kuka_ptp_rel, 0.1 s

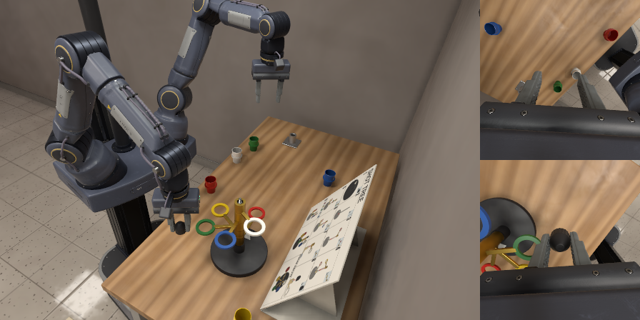R joints -40 40 -39 95 4 55 52, 482 -137 161, 0 0 -100, -73 -69 0, 29. L joints 31 10 40 83 -26 92 -36, 422 301 358, 0 0 -100, -70 -71 0, 54. Torso joints 580. Base. Camera 956 -454 816, -51 60 -61, 75 66 2

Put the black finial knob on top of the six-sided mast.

R: PTP_REL {A1 -0.71, A2 1.10, A3 0.58, A4 -4.25, A5 0.09, A6 3.64, A7 1.02}
R: GRIP(21.3)
